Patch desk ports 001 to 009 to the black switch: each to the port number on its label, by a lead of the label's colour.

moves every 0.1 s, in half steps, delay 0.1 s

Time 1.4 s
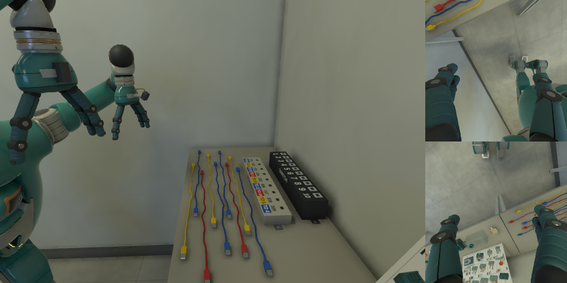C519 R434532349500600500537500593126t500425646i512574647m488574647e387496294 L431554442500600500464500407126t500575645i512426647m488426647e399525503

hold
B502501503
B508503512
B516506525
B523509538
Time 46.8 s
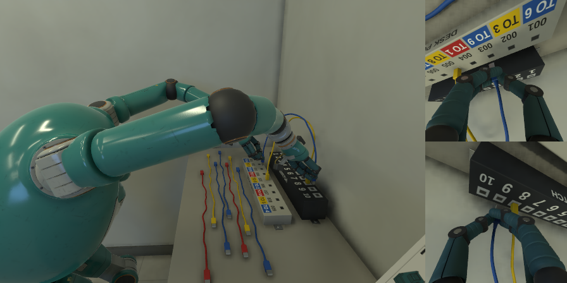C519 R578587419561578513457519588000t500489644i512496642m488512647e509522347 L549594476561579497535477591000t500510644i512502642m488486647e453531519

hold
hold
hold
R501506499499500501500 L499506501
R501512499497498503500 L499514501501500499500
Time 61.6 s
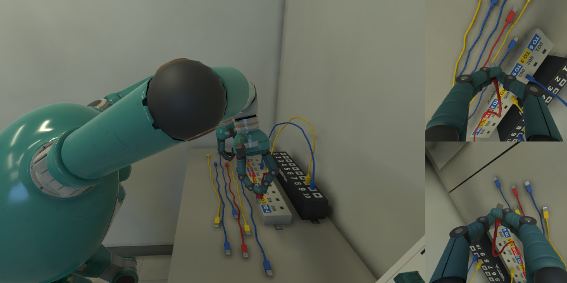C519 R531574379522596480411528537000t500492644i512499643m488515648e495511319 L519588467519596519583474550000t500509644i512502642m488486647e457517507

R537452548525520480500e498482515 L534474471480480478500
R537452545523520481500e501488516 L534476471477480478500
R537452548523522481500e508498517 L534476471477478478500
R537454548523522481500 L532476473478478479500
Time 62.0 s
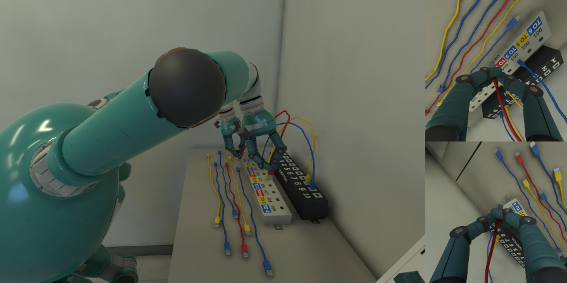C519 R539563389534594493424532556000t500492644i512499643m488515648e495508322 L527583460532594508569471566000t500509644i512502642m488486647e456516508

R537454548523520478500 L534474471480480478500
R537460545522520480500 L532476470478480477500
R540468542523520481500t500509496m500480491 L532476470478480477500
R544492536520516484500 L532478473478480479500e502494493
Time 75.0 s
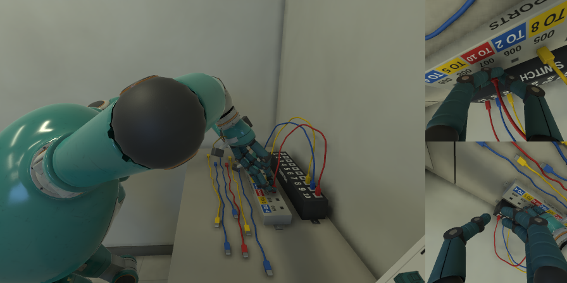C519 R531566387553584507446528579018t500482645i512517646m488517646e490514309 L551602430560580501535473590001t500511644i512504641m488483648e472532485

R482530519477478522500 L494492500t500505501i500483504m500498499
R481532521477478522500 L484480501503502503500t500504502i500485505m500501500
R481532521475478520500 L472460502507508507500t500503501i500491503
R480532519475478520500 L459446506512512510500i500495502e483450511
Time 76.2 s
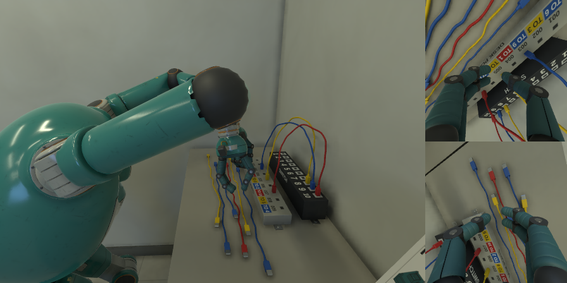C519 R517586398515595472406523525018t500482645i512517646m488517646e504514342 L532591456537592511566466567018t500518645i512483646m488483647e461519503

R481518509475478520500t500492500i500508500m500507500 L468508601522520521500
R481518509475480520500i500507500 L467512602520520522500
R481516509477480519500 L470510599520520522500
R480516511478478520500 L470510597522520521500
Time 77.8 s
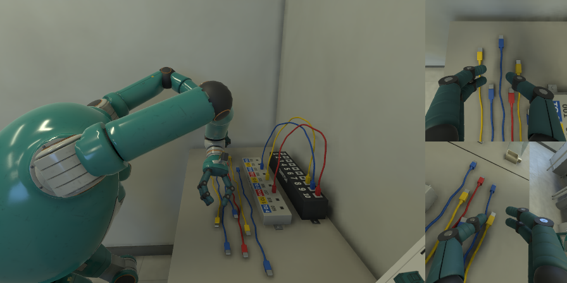C519 R503602404503561421410467471033t500474645i512525646m488524647e501523389 L504597514498580560600504498033t500526645i512475646m488476647e449518517

L472508534522522521500
L473508533520522522500
L476514527519518520500
L484520518515516516500
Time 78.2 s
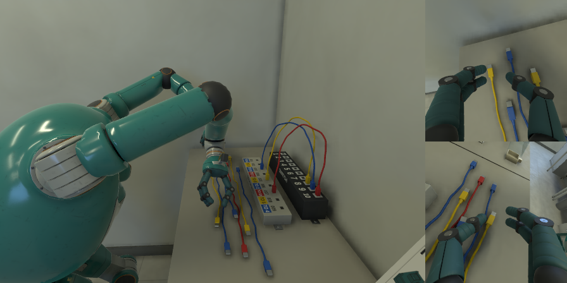C519 R503602404503561421410467470033t500474645i512525646m488524647e501523389 L498598522496569572596523483033t500526645i512475646m488476647e449519517

L493518510511510512500
L496516504507506507500
hold
L500504500
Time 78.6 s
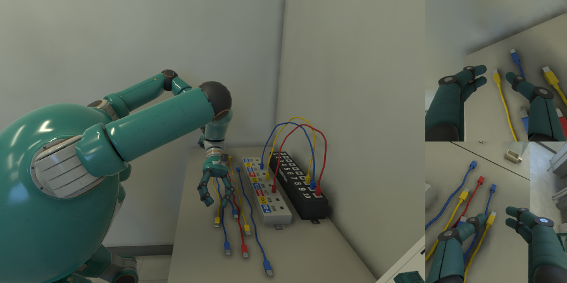C519 R503602404503561421410467471033t500474645i512525646m488524647e501523389 L496602525496562578592534478033t500526645i512475646m488476647e451521516

hold
hold
hold
R499506484500504500500t500504500i500495500m500495500 L499502501t500495500i500505500m500505500
R498514469500510500500 L499506501
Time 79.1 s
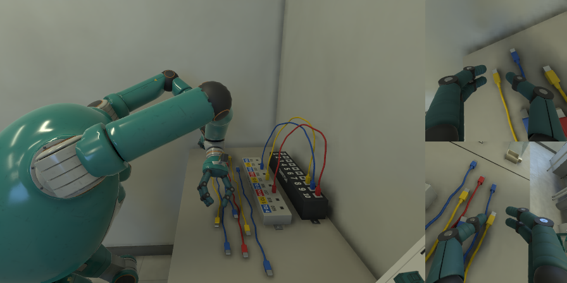C519 R503603403502561421410467471032t500475645i512524646m488524647e502523388 L496602525496562579592533478032t500525645i512476646m488476647e452521516

R497522456500516500500m500495500 L497510503t500495500m500505500
R497526453500516500500t500504500i500496500m500496500 L498514504t500498500i500501500m500501500
R496528457500512500500t500499500i500499500m500499500e515510469 L496518507t500493498i500505499m500506498
R495530469500510500500t500507498i500495498m500495498e511510479 L496518507501498499500t500498500i500503500m500502500
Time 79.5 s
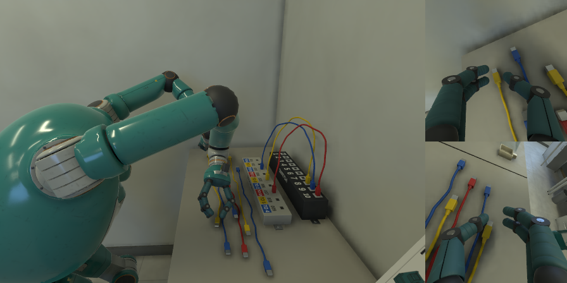C519 R502607394495561421408467480023t500479645i512519646m488518647e505525382 L496605526496562579592533478023t500520645i512480646m488480647e452522517

R496528481t500502500i500498500m500499500e506510492 L496516504t500494498i500505499m500505499
R500526492t500506499i500495499m500495499e504516502 L496516504t500501501i500500501m500500501
R507518502t500512496i500490497m500490497e501510504 L497514503
R512510508t500501500i500499500m500499500 L499514501
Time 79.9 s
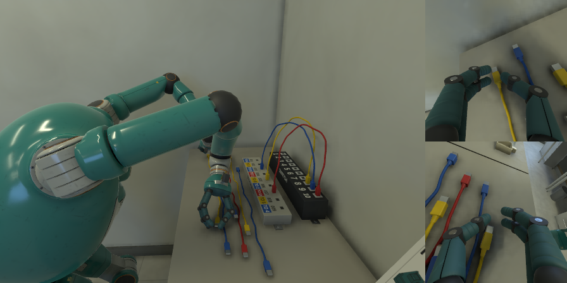C519 R502613391492561421407467484015t500483644i512515646m488515646e506527380 L495608527496561579592533479016t500516645i512483646m488484646e453524517

R512504522t500496502i500504502m500504502 L501512501m500499500
R507502531 L500512500
R504500537i500504501m500504501 L500510500
R503500538t500497501 L500510500
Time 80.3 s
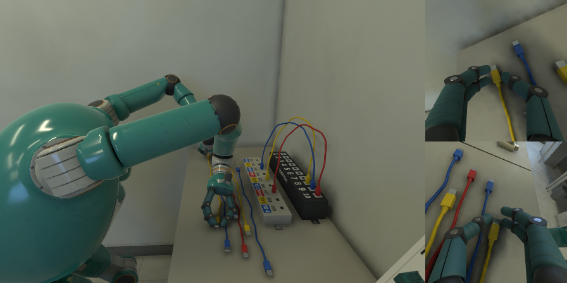C519 R504614397492561421407467484016t500483645i512517647m488517647e505531385 L495611527496561579592533479018t500518645i512482647m488483647e454526517

R502500531t500497501 L500508500
R501502521t500502501i500496500m500496500 L500506500t500496500i500505500m500504500
R500504511t500504500m500495500 L500504500t500495500i500506500m500505500
R500504506t500505500i500495500 L500506500i500506499m500505500
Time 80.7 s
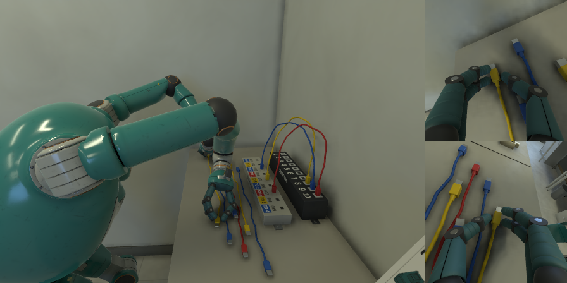C519 R504614402492561421407467483015t500484646i512516647m488516647e504532388 L495612527496561579592533479014t500516645i512484647m488484647e454527516

R500504500t500505500i500495500m500495500 L500506500t500496500i500506499m500505500
R500506500t500499500i500495500m500499500 L499506501t500501501i500506500m500501500
Ri500495500 L499506501
Rt500498500i500495500 Lt500502500i500505500
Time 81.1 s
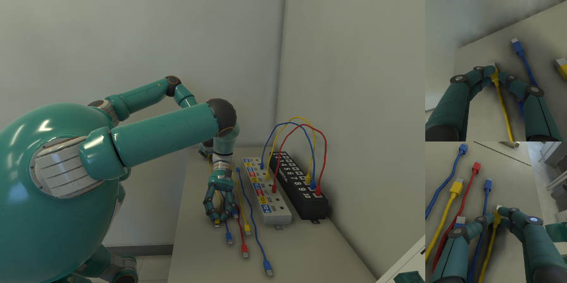C519 R504614402492561421407467483008t500487645i512510647m488514647e504533389 L495612527497561579592533479007t500512645i512491647m488486648e454527516

Ri500495500m500499499 L499508501t500495498i500504498m500507497
R500506500i500495500 Lt500482491i500513493m500517493
Ri500495500 Lt500472483i500520487m500526487
Ri500495500 Lt500471481i500520488m500530485
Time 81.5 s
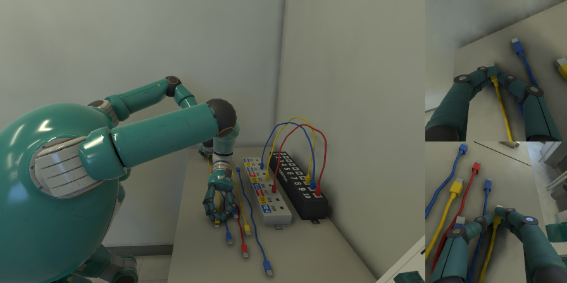C519 R504614402492561421407467483005t500487645i512505647m488514647e504533389 L495613527496561579592533479000t500509644i512499643m488486647e454527516

Rt500511496i500491496m500489496 Lt500473483m500531484
Rt500523488i500483489m500479491 Lt500474484i500513492
R499504499501500501500t500531480i500477484m500471485 Lt500475484
Ri500480487
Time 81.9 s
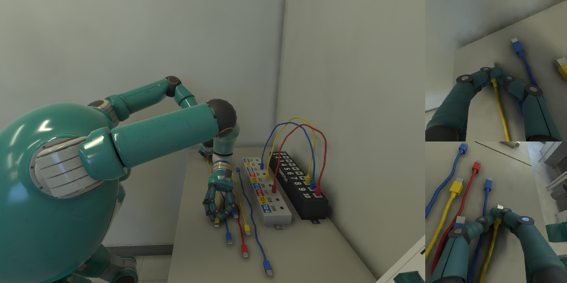C519 R504614402492561421407467483000t500491643i512497643m488514647e504533389 L495613527496561579592533479000t500507642i512503641m488485647e454528516

R500502500t500528482i500483489 L499504501
R500500500t500527483 L499500501
R497492500e496488501 L497490500e496498504
R497480500 L497474500e492478500
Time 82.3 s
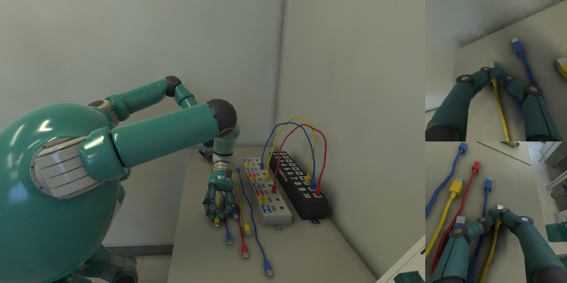C519 R504614402492562422407466483000t500493643i512495642m488514647e504533388 L495613527496561579592533479000t500507642i512503641m488485647e454527516

R499470499501500499500t500522487i500487492m500474488 L501460499497498497500t500480489i500509495m500528486
R501464499503502497500t500517491i500492495m500479491 L507452493493494493500t500485493i500505498m500524489
R504462502506506495500t500511495i500496498m500483494 L517452486488488490500t500491497i500501500m500519492
R511466503510510490500t500510496i500496498m500484494 L529458481482482487500t500491497i500501500
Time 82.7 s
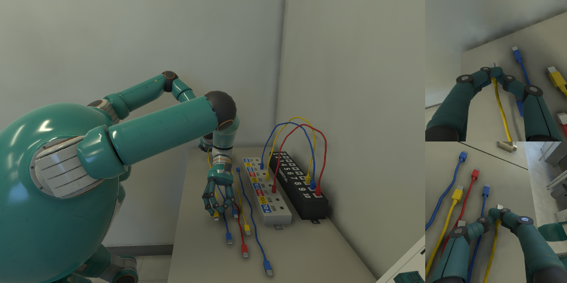C519 R504608402492563423407468484000t500492643i512496643m488515647e504528387 L496604526496564577594529481000t500508643i512502642m488485647e451522517

R515476502515514486500t500511495 L536464477478480482500m500518492
R521482502519518482500e500466467 L539466477477478478500t500489495
R523484504520518481500e498466469 L539468477477478478500
R523484504520518481500 L539468477477478478500
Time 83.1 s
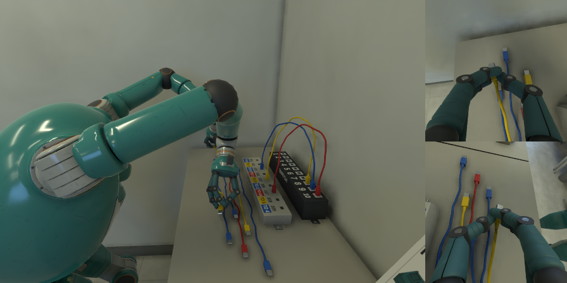C519 R508603403491573432402480491000t500491644i512497644m488515647e504521381 L503596521495576564599513492000t500509644i512502643m488486647e449519518

R523486501520518481500 L539466474477478478500
R524486502520518481500 L538468476478478479500
R523486504520518481500 L538468476475478479500
R523486504520518481500 L538468476475478479500
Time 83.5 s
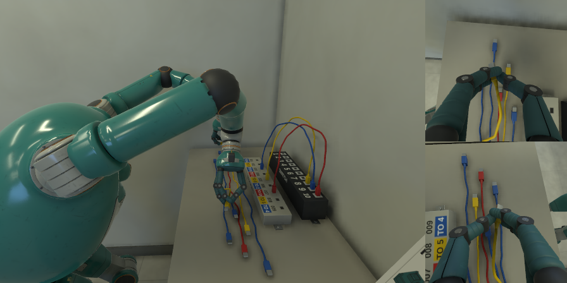C519 R513600404494583445400495503000t500491644i512497644m488515647e504515372 L511590515499587550600497508000t500509644i512502643m488486647e448517518

R521486502520518481500 L538466476477478478500
R523486501520518481500e493476466 L539466474477478478500
R521486502520518481500e490474466 L539462466477478478500
R521486502520518481500 L538458456475480479500
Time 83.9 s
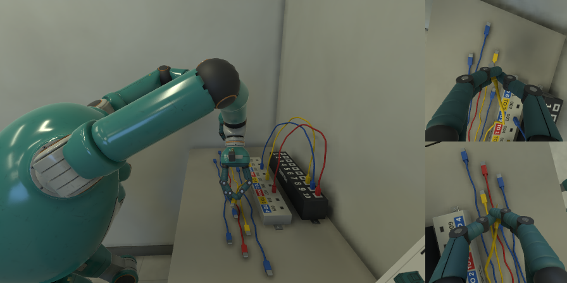C519 R518597405500591459402508517000t500491644i512497644m488515647e503510364 L520582509507594534595484526000t500509644i512502643m488486647e447517518

R523486504520518481500 L540454446475480479500e508486485
R524486505520518481500e501498458 L542452439477478478500e509482481
R522484506520518481500e503504456 L542450434477478478500e511484479
R522484506520518481500 L542450434475478479500e511488479
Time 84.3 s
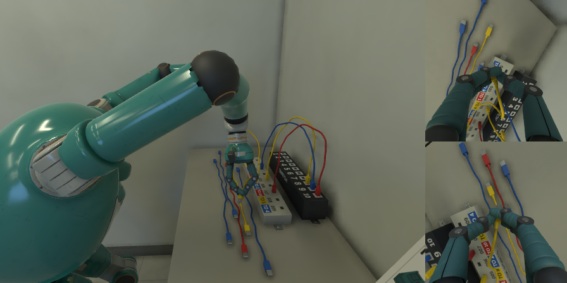C519 R523594406509596473407517532000t500491644i512497644m488515647e502507356 L529572497519596519586475544000t500509644i512502643m488486647e449514515

R522482509520518481500 L542450434475478479500
R522482509520518481500 L541450435475478479500
R524484508520518481500 L539450433477478478500
R524484508520518481500e500506470 L539450433475478476500
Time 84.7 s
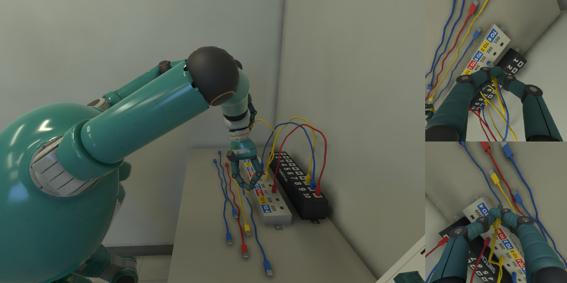C519 R528590408520597487415524548000t500491644i512497644m488515647e501506349 L538561482532595505573472562000t500509644i512502643m488486647e451511510

R524484511520518481500e502512470 L541454435475480479500
R522484509520518481500e497502476 L543458438475480479500
R522484509520518481500 L544478445479482481500
R522482509520518481500 L548504458482484484500
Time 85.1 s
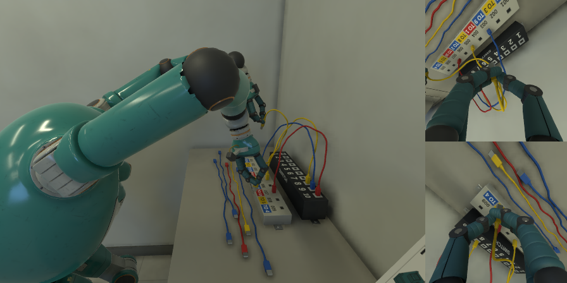C519 R533587411532595498426526562000t500491644i512497644m488515647e501507343 L548552468547588496557474578000t500509644i512502643m488486647e454510505

R524486511520518481500 L552536471486488488500
R525490509520518481500 L556560484489490491500
R527500508520518481500 L557574491490492490500
R529512508519518479500 L557576491492492491500t500487494i500504498m500520491
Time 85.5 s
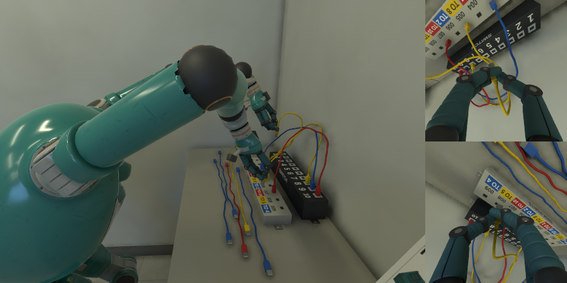C519 R539584413546589507440525576000t500491644i512497644m488515647e500506340 L560561462554584492548477585000t500509644i512502643m488486647e460515500

R532526508518518481500 L557576491492494491500
R532538508518514484500 L557574491492494491500t500489495i500503498m500519492
R531544507513510488500 L551570490493494493500t500487494i500504498m500520491
R528540504509508492500e514520515 L544558492496496496500t500489495i500503499m500519492
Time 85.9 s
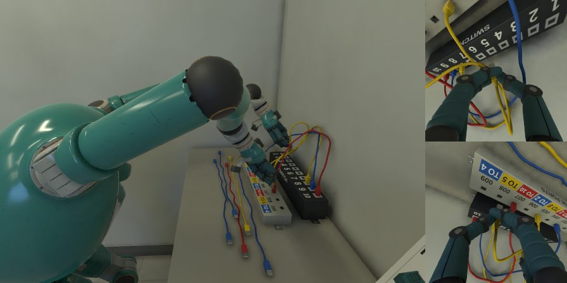C519 R546590415557581512452521585000t500491644i512497644m488515647e502510341 L572577461560580490542479588000t500509644i512502643m488486647e467526495

R523530504 L533542494497498497500t500487494m500516494
R514518503 L521526497
R507510502 L511514498
R503504500
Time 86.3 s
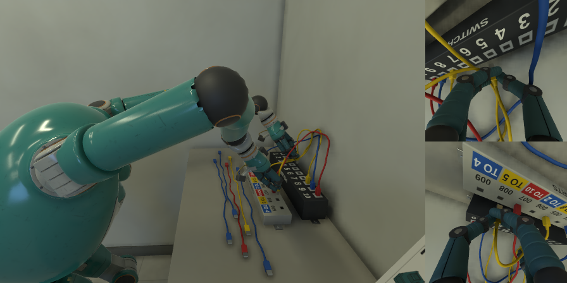C519 R550596416560579513455520587000t500491644i512497644m488515647e504513343 L578585459561578489541480589000t500508644i512502643m488485648e471535489

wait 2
L501500501
hold
L500502500500498500500
hold
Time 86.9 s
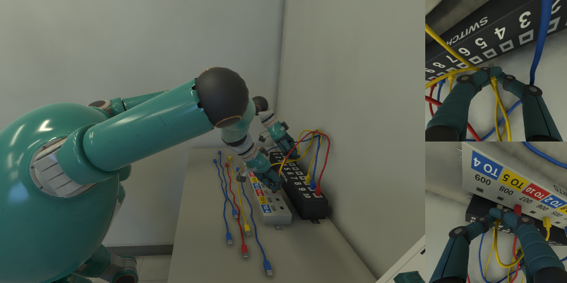C519 R550596416560579513455520587000t500491644i512497644m488515647e505514343 L579585459561578489541480589000t500508644i512502643m488485648e472536488

hold
hold
R501508499503500497500 L500506500503500503500
R500514497506500495500 L499514501504500504500
R499520496507500493500 L497522500505498506500
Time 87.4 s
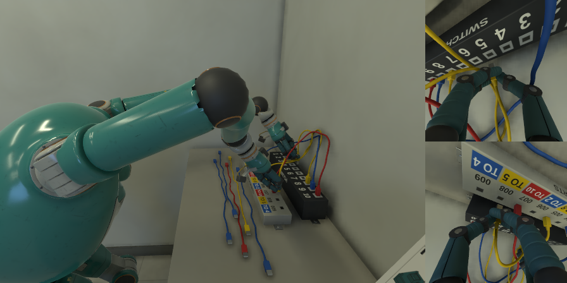C519 R550597416561578514455519587000t500491644i512497644m488515647e505515343 L579586460560579491540480589000t500508644i512502643m488485648e472536487

R500520497509498495500 L496524498505498506500
R500518497 L497522500
R500514500501500499500 L499516501
R500512500 L500514500501500501500
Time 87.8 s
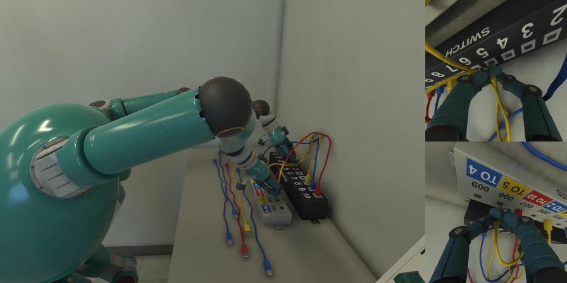C519 R550601415563576518455517588000t500491644i512497644m488515647e506518341 L578591460558581494540478589000t500508644i512502643m488485648e473538486

R500512500 L500512500
R500512500 L500514500t500485492i500505497m500519492
R500510500t500516492i500492496m500482493 L500514500t500482490i500507496m500522491
R501510499t500519490i500489494m500479491 Lt500479488i500510494m500524489
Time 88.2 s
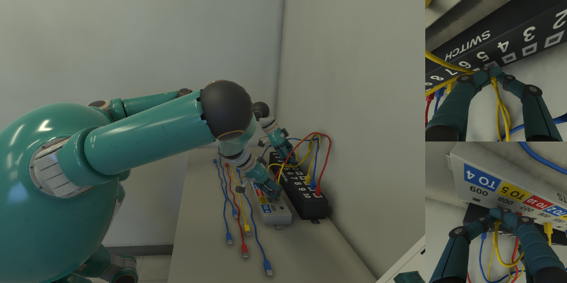C519 R550602415563575518455517588000t500491643i512497644m488515647e507519342 L578592460558581494540478589000t500508644i512502643m488485647e473538486

Rt500522487i500487492m500476489 Lt500476486i500512493m500527488
Rt500524485i500485491m500474488 Lt500474483i500513492m500529486
Rt500526483i500483489m500471486 L501508501t500471480i500515490m500532484
Rt500527482i500483489m500470485 Lt500472481
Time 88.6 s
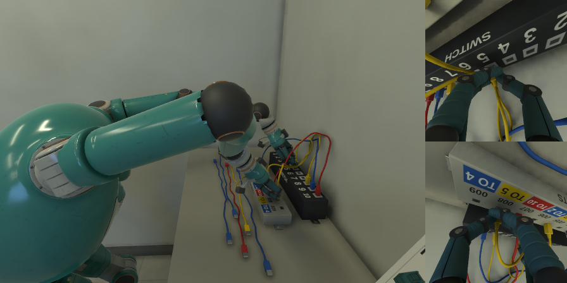C519 R550602415563575518455517588000t500493643i512495643m488515647e507519342 L578592460558581494540478589000t500507643i512504642m488485647e473539486

R501512499i500483489 L500512500i500514491m500532484
R501516499 L501516501
R501524499 L501520501
R504530499 L501526501
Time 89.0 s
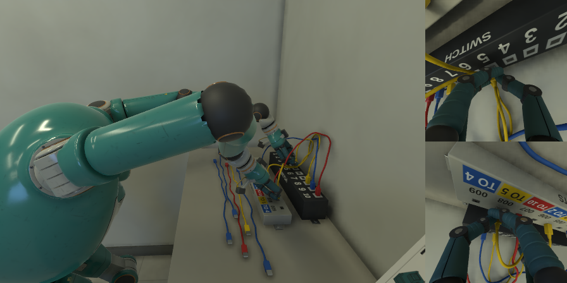C519 R550603415564575518455517588000t500493642i512494643m488515647e507520342 L578593460558581494540478589000t500506643i512504641m488485647e473539486

R503532497 L503532503
R503534497 L503536503
R503530497 L503538503
L503540503
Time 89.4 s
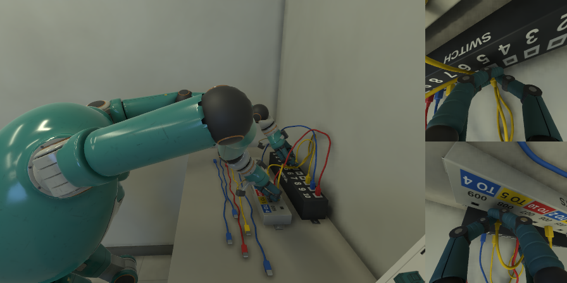C519 R551605415564574519455517588000t500493642i512494643m488515647e508521342 L578594459559580493540478589000t500506643i512504641m488485647e473540486

R501522499
R501518499
R500512500 L501526501
R500506500 L501520501
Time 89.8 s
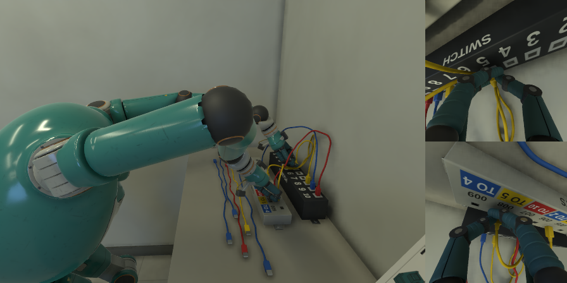C519 R551604415564574518455517588000t500493642i512494643m488515647e507521342 L578595460559580493540478589000t500506643i512504641m488485647e473540486

R500500500e497490506 L500514500
R499498501 L499508501
R499498501 L499502501
L499498501
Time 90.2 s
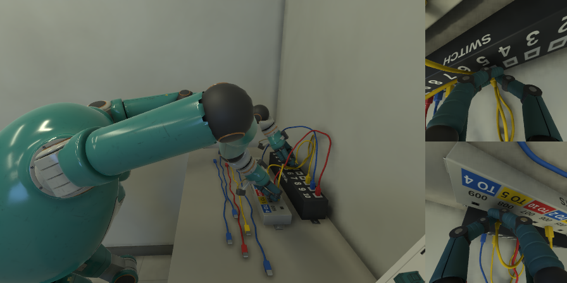C519 R551604415563575518455517588000t500493642i512494643m488515647e507520342 L578594460558581493540478589000t500506643i512504641m488484648e473540486

hold
Rt500522487i500488492m500473487
Rt500517491i500492495m500478490 Lt500475484i500512493m500531485
Rt500518490i500491494m500477490 Lt500480488i500508495m500526488
Rt500514493i500494496m500481492 Lt500479488i500509495m500527488
Rt500511495i500496498m500484494 L500500500t500486492i500502498m500521491
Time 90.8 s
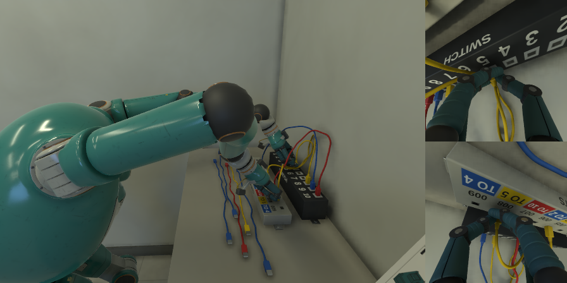C519 R550604415563576518455517588000t500492643i512496643m488515647e507519342 L578594460558582494540478589000t500506643i512504642m488484648e473539486

Lt500500499i500489503m500508496
Lt500510502i500481504m500500498
L501500501t500512502i500482504m500499498
Rt500512494 L501500501t500512503i500487503m500499499
Lt500506501
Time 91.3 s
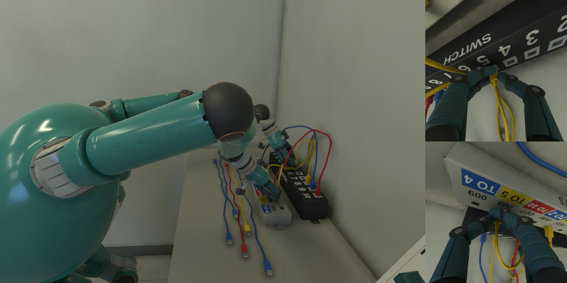C519 R550604415563576518455517588000t500492643i512496644m488515648e507519342 L578594460558582494540478589011t500514644i512489645m488482647e473539485

L499500499499500499500t500501501
L497498497497498494500t500499500
L499498496496498493500i500498500e497486511
L499498496496498493500i500499500
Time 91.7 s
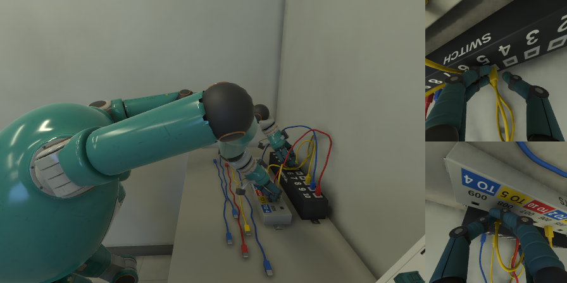C519 R550604415563576518455517588000t500492643i512496644m488515648e507519342 L578594459560580494539478589019t500519646i512483647m488482646e473538487

hold
hold
hold
Lt500494500i500505500m500505500
hold
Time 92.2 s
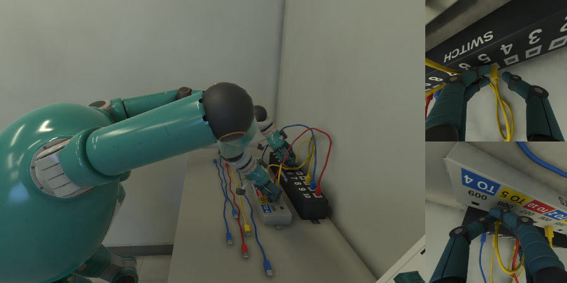C519 R550604415563576518455517588000t500492643i512496644m488515648e507519342 L578593459562578493538478590019t500519646i512483647m488482646e472537488

Lt500494500i500505500
Lt500494500i500505500m500501500
Lt500499500i500505500m500499500
Li500505500
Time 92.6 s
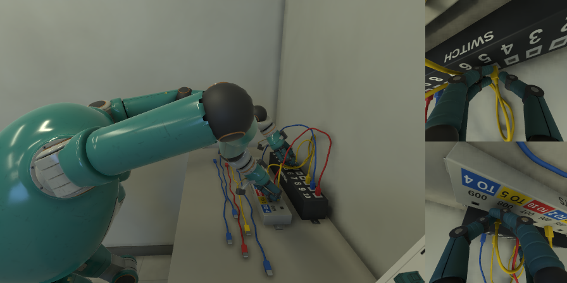C519 R550604415563576518455517588000t500492643i512496644m488515648e507519342 L578593459562578493538478590008t500512646i512489647m488485647e472537488

Lt500500499i500505500
Li500505500m500501500
Lt500492497i500504498m500505498
Lt500482492i500511494m500513495
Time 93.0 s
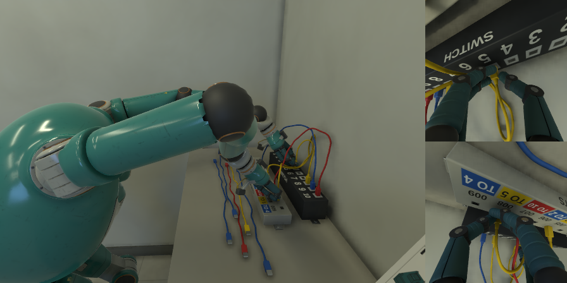C519 R550604415563576518455517588000t500492643i512496644m488515648e507519342 L578593459562578493538478590007t500513646i512494647m488485647e472537488

Lt500477488i500515492m500517493
Lt500476486i500516491m500519491
Li500514493m500519492
Lt500476485i500511493m500522489
